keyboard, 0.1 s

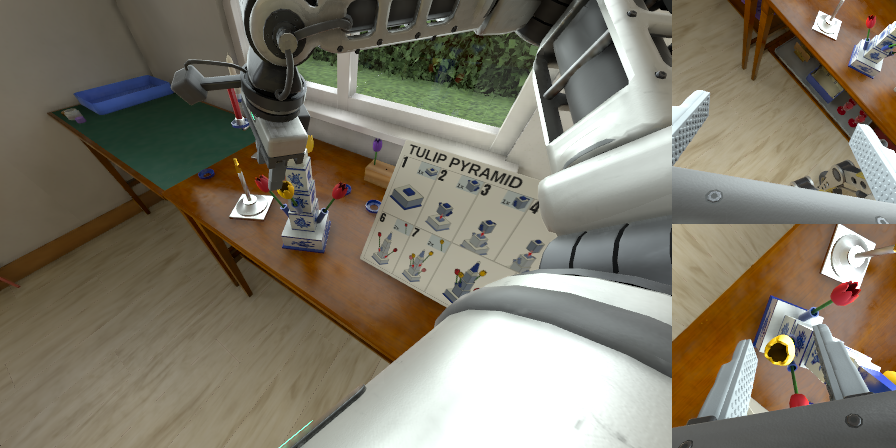R -109 220 318, -28 93 24, -42 -34 84, 45. L -431 24 -99, 0 68 73, 99 -7 7, 110. Base. Head -33 48. Camera 513, 0 74 67, 100 0 0

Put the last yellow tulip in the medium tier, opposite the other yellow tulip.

R> a10 r12 s7
